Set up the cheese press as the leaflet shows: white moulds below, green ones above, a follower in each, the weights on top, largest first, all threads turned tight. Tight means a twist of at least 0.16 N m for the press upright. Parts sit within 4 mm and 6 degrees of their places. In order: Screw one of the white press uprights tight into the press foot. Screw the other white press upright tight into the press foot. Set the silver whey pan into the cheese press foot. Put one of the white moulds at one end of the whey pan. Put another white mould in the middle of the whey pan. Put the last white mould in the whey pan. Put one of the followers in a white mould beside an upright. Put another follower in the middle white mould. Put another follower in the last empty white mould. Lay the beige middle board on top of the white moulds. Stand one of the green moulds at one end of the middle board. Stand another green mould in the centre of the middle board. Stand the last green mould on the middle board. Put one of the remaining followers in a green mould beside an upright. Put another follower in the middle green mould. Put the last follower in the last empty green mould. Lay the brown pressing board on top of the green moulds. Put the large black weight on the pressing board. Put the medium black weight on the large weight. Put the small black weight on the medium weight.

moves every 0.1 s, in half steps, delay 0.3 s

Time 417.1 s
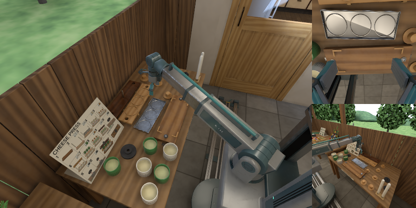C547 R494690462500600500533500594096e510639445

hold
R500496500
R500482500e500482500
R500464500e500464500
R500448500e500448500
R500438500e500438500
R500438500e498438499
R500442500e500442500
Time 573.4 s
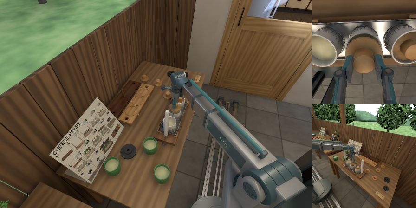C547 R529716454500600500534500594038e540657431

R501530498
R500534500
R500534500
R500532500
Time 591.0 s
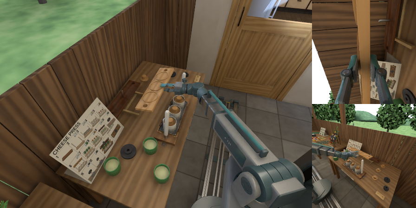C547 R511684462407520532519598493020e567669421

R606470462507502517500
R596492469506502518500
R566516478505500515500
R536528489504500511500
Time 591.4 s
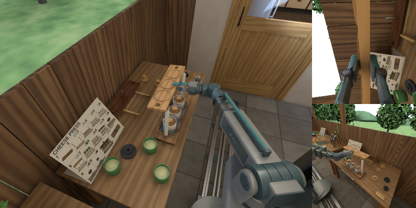C547 R527675454406512533512599496020e584664411

R511524496
hold
R502502501
hold
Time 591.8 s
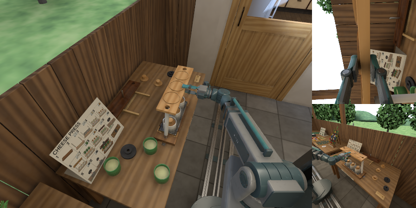C547 R541675450406503533503600499020e595669406

hold
R500508500
R500518500502500504500
R500526500
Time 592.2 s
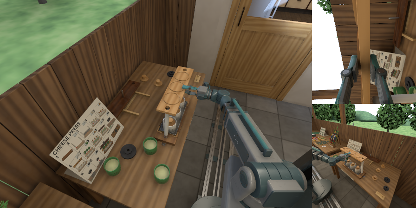C547 R541677450406503533503600499020e595670406

R500530500
R501536498
R501548498
R500568500
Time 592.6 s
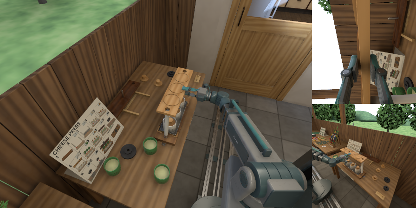C547 R541681450406502533502600500020e595673407

R500588500
R500600500
R500606500
R500606500
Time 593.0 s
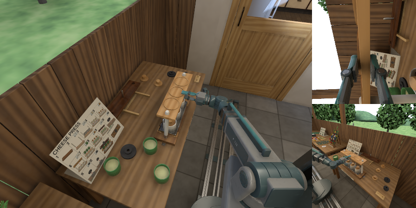C547 R541691450406502534502600500020e595680407

R500602500
R498586499
R500564500
R501542498
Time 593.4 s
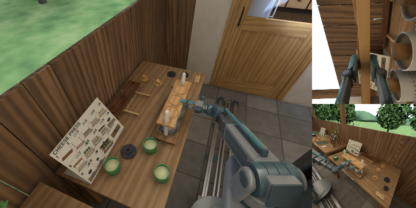C547 R541710450406501534501600500020e595696408

R501528498500498500510
R501514498500500500507
R500504500
hold
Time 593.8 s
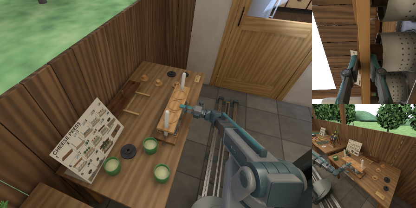C547 R541721450406502533502600500020e595708409

hold
hold
hold
R512500495
R529500488
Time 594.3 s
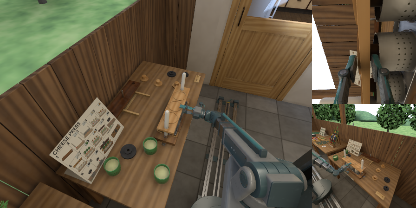C547 R541723450406502534502600500027e595709409

R550498482500498497500
R559494477499496492500
R550474472499492480500
R527450468501490469540
R488424471501486462540
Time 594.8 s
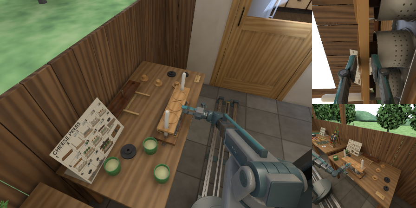C547 R545723448406502533502600500027e599709408

R453408475500486460540
R425404483499486462540
R411406484500488463540
R401418483502488464540
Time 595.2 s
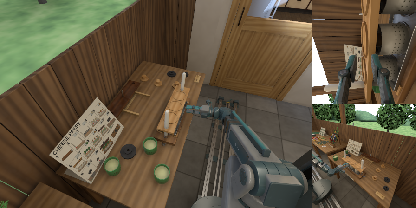C547 R551715443405517528518598500030e604695405

R391428480502488467531
R383442476502488467500
R378456474502488467500
R374470468500488466500
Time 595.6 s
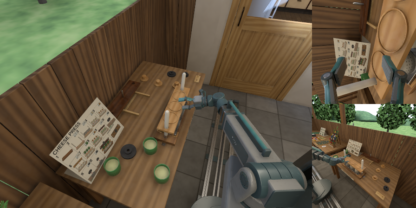C547 R536699440410540520541591503067e589671404

R371482466500488466500
R372492461502488467500
R375500455502488467500
R382508443500488466500
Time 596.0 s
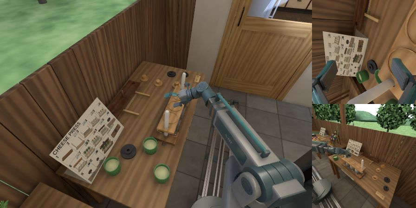C547 R515690435420558514559580507096e568655404

R391512430499486462500
R420518410500486460500
R450520393501486459500
R488530382500486460500
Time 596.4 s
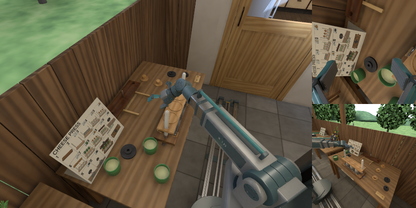C547 R492690428433574509574566512096e543648401

R515542381500486460500
R528568394500486460500
R530590413500486460500
R524612436500486460500
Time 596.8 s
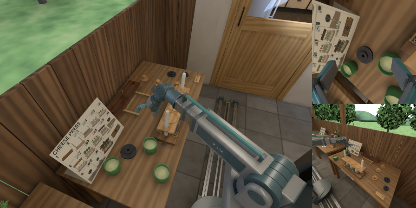C547 R481693410453588504587545519096e525644389

R519622456499486462500
R514626472500486463500
R509620484499488467500
R505594491499492473500
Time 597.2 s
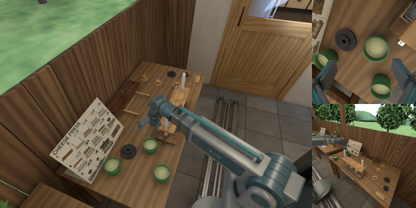C547 R486706394473596502593526526096e519652376

R501564496499494483500
R501534498
R501514498500498497500
R500502500
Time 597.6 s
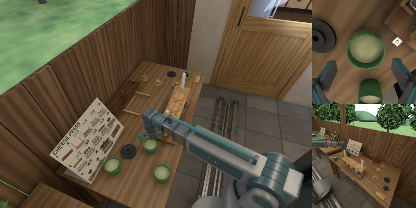C547 R488729389496600500594504534096e510668374

hold
hold
R500510500
R500520500
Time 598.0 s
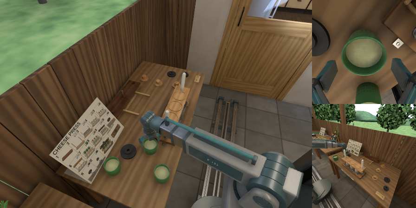C547 R488734389500600500594500535096e508672374

R500536500
R500544500
R502542501
R499532502
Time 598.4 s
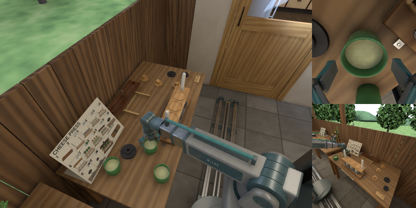C547 R488736389500600500594500535096e508673374

R500520500
hold
hold
R500500500500500500460
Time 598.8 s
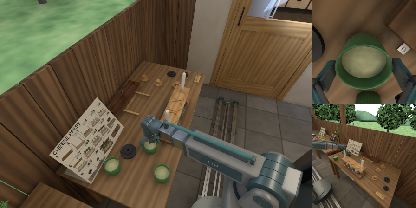C547 R488743389500600500594500535096e508679375

R500500500500500500460
R500500500500500500460
R500500500500500500460
R500500500500500500490
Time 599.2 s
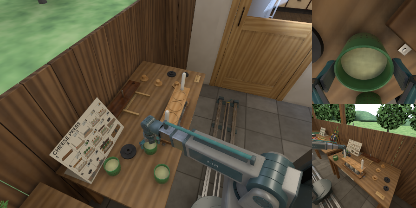C547 R488743389500600500594500535093e508680374

R500500500500500500490
R500500500500500500490
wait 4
R499486502
R497470503
R487440510
R477418517
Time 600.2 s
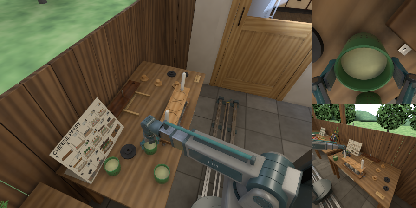C547 R488743389500600500594500535089e508680374

R465398525
R460390531
R460386537
R465390544
